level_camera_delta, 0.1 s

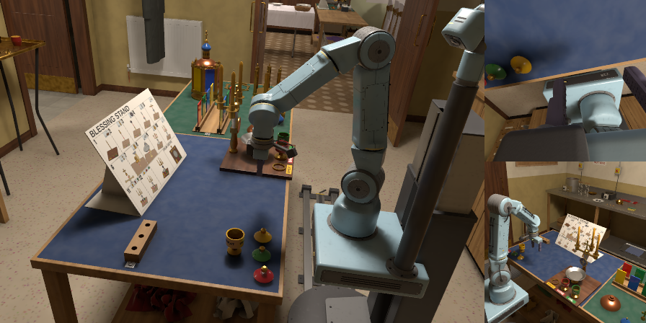R 86 576 994, 1 100 0, 15 0 99, 64. Base. Camera 731, 3 48 88, 100 -6 0

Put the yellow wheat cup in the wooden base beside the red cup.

R481506444499500500500 B500500500
